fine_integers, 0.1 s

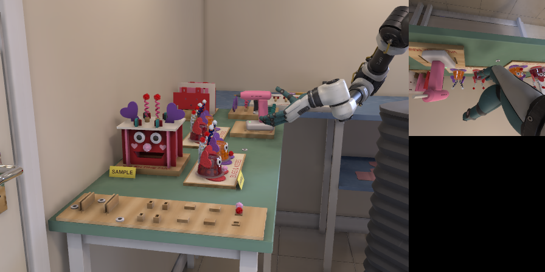R 268 -472 136, 39 -91 17, 50 4 -87, 96, tips 15 -12 123, 21 106 124, 4 107 125, -13 107 122, -28 104 102. Base. Camera 1202 713 434, -47 -84 -27, -87 49 0
26820,-47186,13563,767,16768,-18044,9600,1547,-1164,12288,2144,10571,12424,387,10659,12530,-1268,10685,12159,-2824,10394,10248,0,0,0

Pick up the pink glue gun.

25507,-47004,13627,-3586,16277,-19730,9600,1532,-1128,12334,2134,10548,12444,392,10676,12528,-1266,10722,12126,-2798,10403,10258,-14,-7,0
